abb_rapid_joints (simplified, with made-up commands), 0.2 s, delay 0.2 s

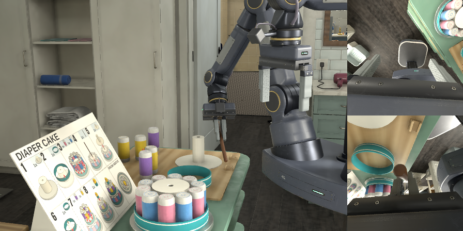R joints 88 2 22 130 23 55 34, 217 -343 139, 27 51 -82, -89 46 0, 11. L joints -23 13 -1 85 -18 90 24, 416 161 375, 0 0 -100, 0 -100 0, 110. Torso joints 576. Base. Camera 1102 884 576, -48 -85 -23, -87 50 -2
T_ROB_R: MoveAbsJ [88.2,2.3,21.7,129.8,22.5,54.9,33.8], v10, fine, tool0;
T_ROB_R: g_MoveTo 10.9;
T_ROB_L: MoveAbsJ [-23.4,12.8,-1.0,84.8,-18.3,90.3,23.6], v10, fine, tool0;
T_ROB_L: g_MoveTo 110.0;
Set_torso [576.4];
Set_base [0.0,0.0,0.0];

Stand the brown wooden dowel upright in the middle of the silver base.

T_ROB_R: MoveAbsJ [73.6,-3.5,36.1,129.2,9.3,49.7,61.8], v300, fine, tool0;
T_ROB_R: g_MoveTo 0.5;
T_ROB_L: MoveAbsJ [-23.4,12.8,-1.0,84.8,-18.2,90.3,23.5], v10, fine, tool0;
